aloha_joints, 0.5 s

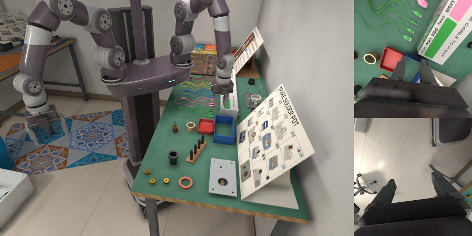R joints 60 13 38 96 0 33 -60, 239 -500 939, 0 0 -100, 0 100 0, 94. L joints 12 8 41 114 -2 16 -34, 333 249 908, 1 1 -100, 41 91 1, 37. Torso joints 722. Base. Camera 1022 -396 1482, -70 40 -58, 50 87 0
[0.212, 0.138, 0.715, 1.993, -0.035, 0.285, -0.598, 0.39, 1.050, 0.227, 0.669, 1.671, -0.003, 0.575, -1.048, 1.00, 0.722, 0.000, 0.000, 0.000]

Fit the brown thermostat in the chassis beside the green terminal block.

[-0.251, 0.109, 0.740, 2.053, -0.017, 0.233, -0.053, 0.42, 1.050, 0.228, 0.668, 1.670, -0.001, 0.577, -1.050, 1.00, 0.722, 0.000, 0.000, 0.000]
